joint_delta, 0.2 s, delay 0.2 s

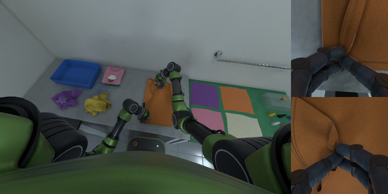R joints -9 24 81 41 -99 104, 599 -72 46, 0 0 -100, 6 -100 0, 0, tips 0 -5 145, 12 4 147, -12 5 147. L joints -26 -18 128 37 -93 118, 305 40 30, 0 0 -100, -9 -100 0, 0, tips 0 8 144, 12 -3 146, -12 -3 146. Torso joints 598. Base. Head 5 62. Camera 97 6 784, 47 4 -88, 9 -100 0

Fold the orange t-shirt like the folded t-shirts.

R508497478501506469500t500526483i500479488m500479488 L497500493499508498500t500474485i500520489m500519489 B500500500
